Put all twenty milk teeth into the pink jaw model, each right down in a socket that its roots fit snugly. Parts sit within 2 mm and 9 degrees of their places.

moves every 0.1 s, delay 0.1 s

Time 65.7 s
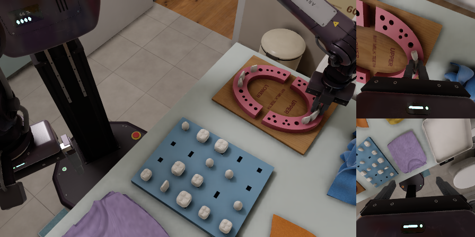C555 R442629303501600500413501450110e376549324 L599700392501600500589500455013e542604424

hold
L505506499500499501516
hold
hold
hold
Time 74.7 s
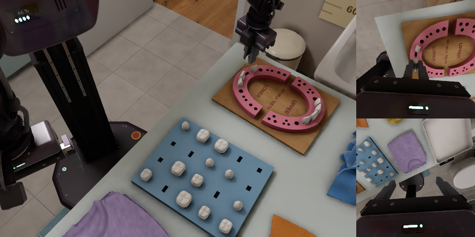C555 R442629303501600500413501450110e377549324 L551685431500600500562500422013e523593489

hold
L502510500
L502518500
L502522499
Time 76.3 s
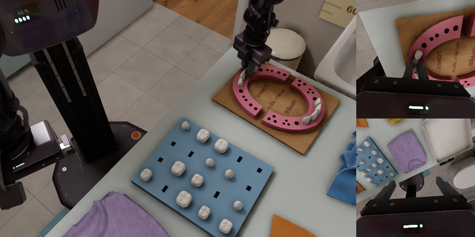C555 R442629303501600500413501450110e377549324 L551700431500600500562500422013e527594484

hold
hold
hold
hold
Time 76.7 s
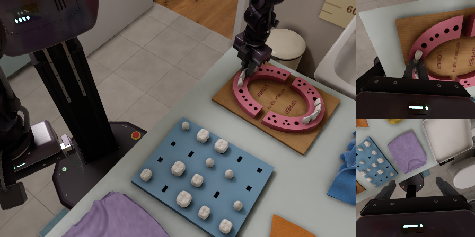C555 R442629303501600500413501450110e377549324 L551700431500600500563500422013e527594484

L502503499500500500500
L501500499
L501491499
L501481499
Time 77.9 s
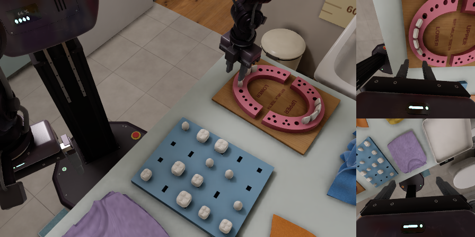C555 R442629303501600500413501450110e377549324 L537687415500600500570500428036e530595480

L463507461500494500500
L462508462500494501500
L462508462500494501500
L462509462500494500500e515509446
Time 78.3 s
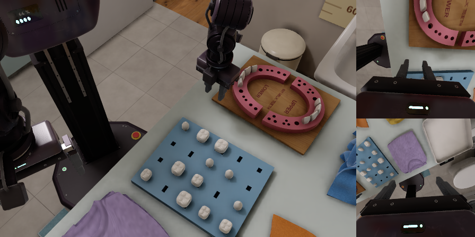C555 R442629303501600500413501450110e377549324 L520689398500600501576500435036e539600464

L466509467500494500500e509508445
L472508472500495501500e505503451
L480508480500496501500e503498461
L489506487e501496471
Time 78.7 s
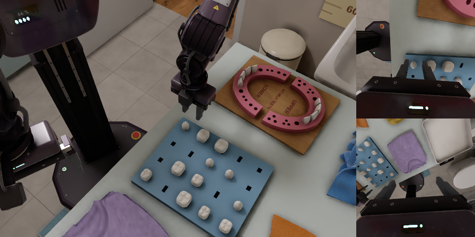C555 R442629303501600500413501450110e377549324 L504692383500600501582500442036e543604442

L495504494e500496481
L499502498500499501500
L501502499
hold
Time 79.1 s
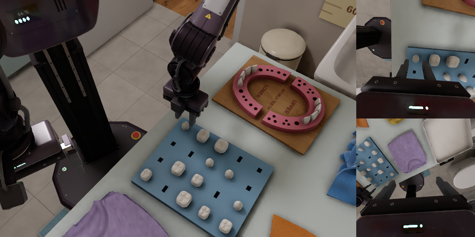C555 R442629303501600500413501450110e377549324 L501693380500600501583500444036e543603436

hold
hold
L501509499
L502515499500501500500
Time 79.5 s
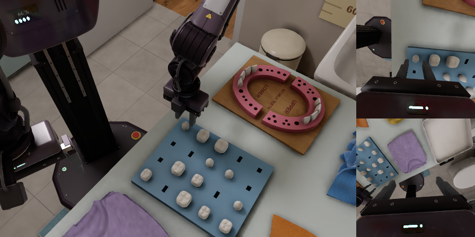C555 R442629303501600500413501450110e377549324 L501693380500600500583500444036e543603436

L502518499
L501518499
L501515499
L501511499
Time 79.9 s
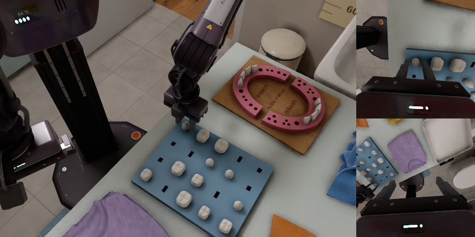C555 R442629303501600500413501450110e377549324 L501700380500600501583500444036e543606435

L501507499
hold
hold
L501502500500500500464
hold
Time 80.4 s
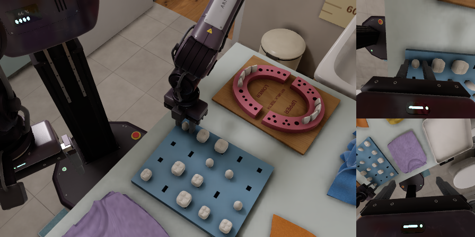C555 R442629303501600500413501450110e377549324 L501702380500600500583500444036e543607434

hold
hold
hold
hold
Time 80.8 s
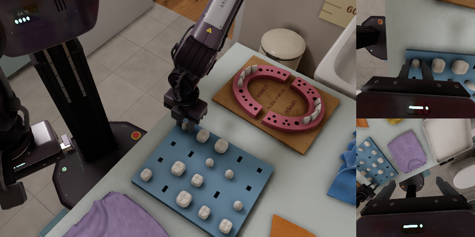C555 R442629303501600500413501450110e377549324 L501702380500600500583500444022e543606435

L502501499
L501496499
L501490499
L501483499
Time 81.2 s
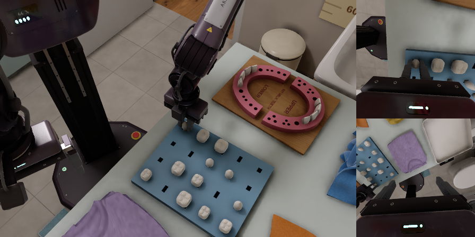C555 R442629303501600500413501450110e377549324 L501701380500600500583500444020e543606435

L502477500500499501500e501483496
L506475503500497501500e501480501
L512478508501494500500
L522484515501488500500
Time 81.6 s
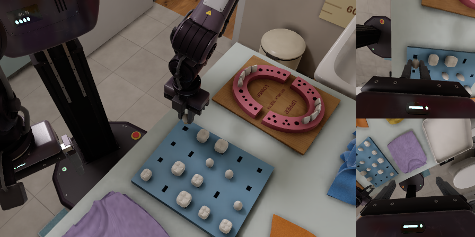C555 R442629303501600500413501450110e377549324 L502690380500600500584500445020e544601438

L533490522500483501500
L543496530500480501500
L549501534500478500500
L551503535500477500500
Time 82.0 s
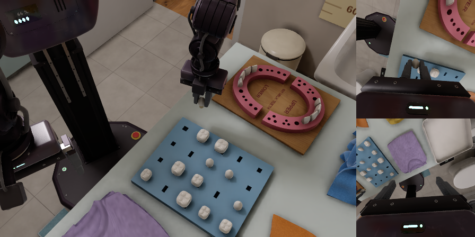C555 R442629303501600500413501450110e377549324 L515684391500600500594500467020e541598456

L550503535501477500500
L545504532501479500500
L538504526500481500500
L528503519500486500500
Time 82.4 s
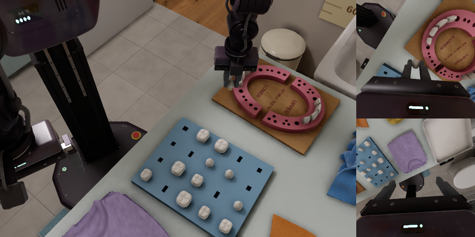C555 R442629303501600500413501450110e377549324 L536685407500600500600500501020e534597474

L518503512500492500500
L510502505500496500500
hold
hold
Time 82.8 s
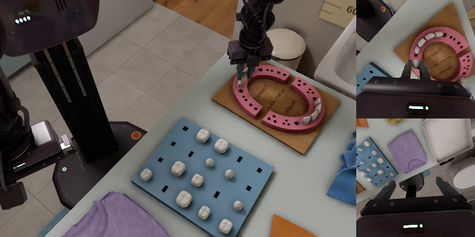C555 R442629303501600500413501450110e376549324 L544685413500600500599500516020e532597479

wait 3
L502503499
hold
L502503499
hold
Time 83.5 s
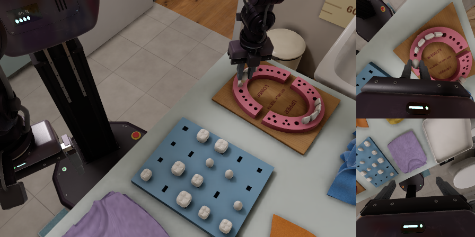C555 R442629303501600500413501450110e377549324 L545685413500600500599500516020e532597478

hold
L502510499
L502518498
L501522498
L502522498
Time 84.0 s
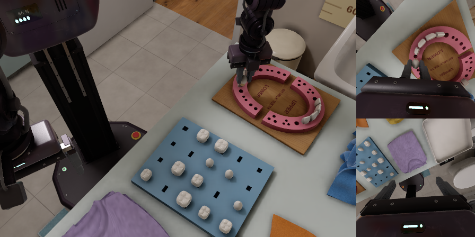C555 R442629303501600500413501450110e377549324 L545690412500600500599500516020e532597477

L502519499
L502515500
L501513500
L501512499
